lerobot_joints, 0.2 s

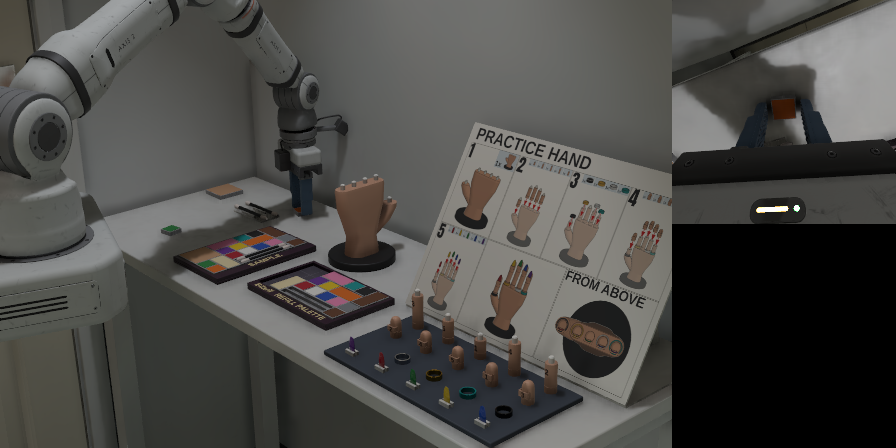R joints -36 61 77 0 42 33, 581 377 18, 0 0 -100, 5 -100 0, 37. Torso joints 522. Base. Camera -34 -1532 737, 31 88 -35, 94 -35 -4
{"j1.pos": -35.8, "j2.pos": 61.0, "j3.pos": 77.2, "j4.pos": 0.2, "j5.pos": 41.7, "j6.pos": 32.8, "grip.pos": 34, "t1.pos": 521.6, "forward.pos": 0.0, "left.pos": 0.0, "turn_left.pos": 0.0}

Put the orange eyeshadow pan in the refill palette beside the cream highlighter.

{"j1.pos": -35.9, "j2.pos": 61.0, "j3.pos": 77.1, "j4.pos": 0.2, "j5.pos": 41.7, "j6.pos": 32.8, "grip.pos": 23, "t1.pos": 521.6, "forward.pos": 0.1, "left.pos": 0.0, "turn_left.pos": 0.0}
